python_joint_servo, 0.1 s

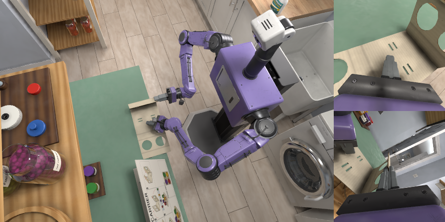R joints 26 53 98 127 -87 93 -1, 453 -148 904, 100 0 0, 0 -27 96, 2. L joints 82 21 59 99 -2 46 82, 530 -47 801, 63 -46 -63, -59 -81 0, 0. Torso joints 753. Base. Camera 574 371 2039, -13 -35 -93, -96 29 3
right.servo_j([0.447, 0.927, 1.713, 2.224, -1.526, 1.619, -0.014])
right.gripper.move(0.002)
left.servo_j([1.432, 0.361, 1.030, 1.727, -0.034, 0.806, 1.438])
left.gripper.move(0.000)
torso.move(0.753)
base.move(0.000, 0.000, 0.000)

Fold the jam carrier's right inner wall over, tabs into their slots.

right.servo_j([0.447, 0.881, 1.694, 2.175, -1.548, 1.619, -0.388])
right.gripper.move(0.000)
left.servo_j([1.430, 0.355, 1.027, 1.716, -0.021, 0.799, 1.435])
base.move(0.000, 0.000, -0.001)
